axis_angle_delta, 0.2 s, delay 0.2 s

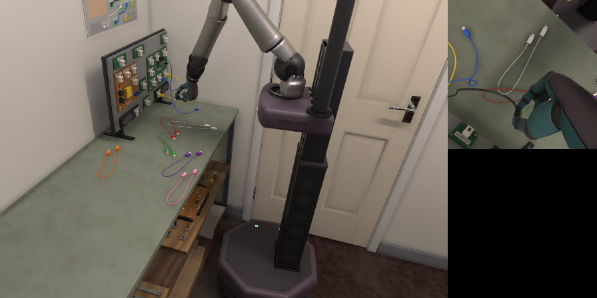R 533 -165 1027, 81 -17 -57, -59 -9 -80, 6, tips 14 32 124, 16 60 125, 7 46 62, -10 43 56, -22 42 51. Base. Camera 144 1252 1667, 9 -84 -53, -99 -15 7

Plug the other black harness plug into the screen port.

position: 4.4 -1.1 0.7; rotation: -0.09 -0.70 -0.71 21.0; gripper: 0.0; thumb: 0.2 1.7 -0.5; index: 0.3 -1.6 -0.6; middle: 0.0 0.0 0.0; ring: 0.0 -0.1 0.0; little: 0.0 0.0 0.0
